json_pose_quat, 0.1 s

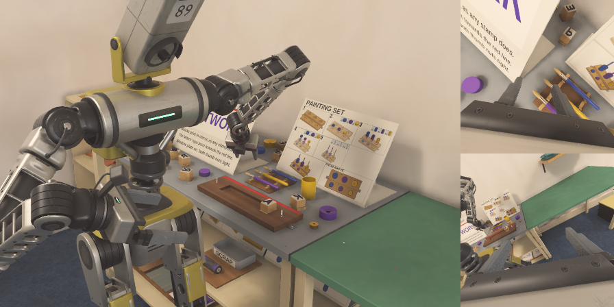R 388 -172 1141, 10 92 -38, 97 -18 -18, 110. L -196 548 895, -33 51 -80, 84 54 -1, 60. Base. Camera 1064 -587 1579, -71 60 -37, 64 77 0
{"right": {"position": [0.388, -0.172, 1.141], "rotation": [0.411, -0.670, -0.493, -0.374], "gripper": 0.110}, "left": {"position": [-0.196, 0.548, 0.895], "rotation": [0.282, -0.457, -0.830, -0.152], "gripper": 0.060}, "base": [0.000, 0.000, 0.000]}

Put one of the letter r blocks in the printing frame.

{"left": {"position": [-0.237, 0.523, 0.895], "rotation": [0.285, -0.465, -0.823, -0.160]}}
